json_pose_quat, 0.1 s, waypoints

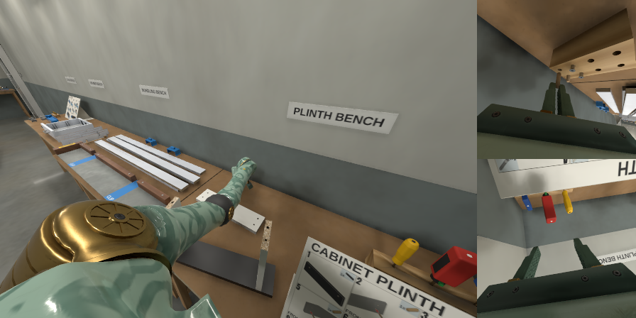R 527 -194 354, 74 35 -57, -42 91 1, 66. L 605 624 89, 37 63 -68, -86 50 0, 6. Base. Head 49 31. Camera 109 68 627, 57 65 -51, 75 -66 0
{"right": {"position": [0.527, -0.194, 0.354], "rotation": [0.454, -0.189, 0.865, 0.104], "gripper": 0.066}, "left": {"position": [0.605, 0.624, 0.089], "rotation": [0.345, -0.457, 0.795, 0.199], "gripper": 0.006}, "base": [0.000, 0.000, 0.000], "head": [0.853, 0.535]}

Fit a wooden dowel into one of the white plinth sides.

{"right": {"position": [0.526, -0.194, 0.354], "rotation": [0.458, -0.189, 0.863, 0.101]}, "left": {"position": [0.606, 0.624, 0.103], "rotation": [0.346, -0.458, 0.794, 0.200], "gripper": 0.000}, "base": [0.000, 0.000, 0.001], "head": [0.842, 0.536]}
